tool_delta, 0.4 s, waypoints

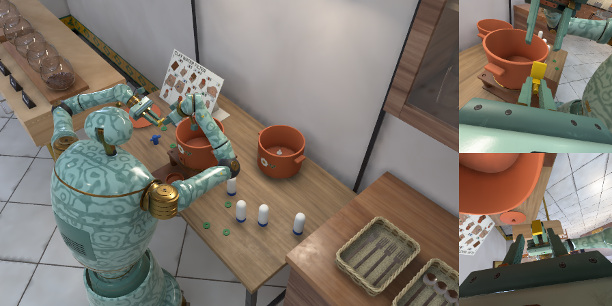R -274 1100 1274, -59 71 38, -53 1 -85, 46. L -338 1149 1311, 77 44 -47, -52 0 -85, 15. Base. Camera 1429, -1 72 70, 100 1 0

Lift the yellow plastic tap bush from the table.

R501502554500498500500 L502500500500502501485 B500500500
